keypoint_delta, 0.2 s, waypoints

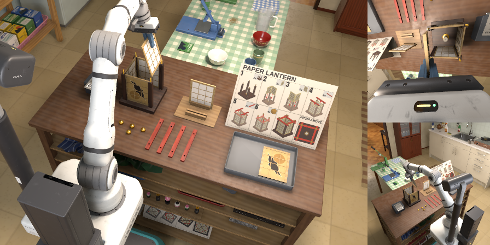R -79 952 1227, 25 97 -3, -91 25 33, 4. Base. Camera 1282, 5 76 64, 100 -6 0

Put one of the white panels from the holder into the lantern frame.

R500513500496502502504499499 B500500500
